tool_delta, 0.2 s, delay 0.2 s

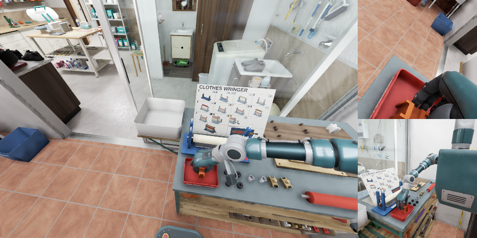R 103 581 229, 7 100 -1, -98 7 18, 20, tips 15 30 124, 21 64 126, 4 65 125, -12 56 120, -28 60 109. Base. Camera 638, 0 72 69, 100 0 0

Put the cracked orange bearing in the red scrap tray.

R501501516500500500485t502520494i499485495m500494498r500500500l500501500 B500500500
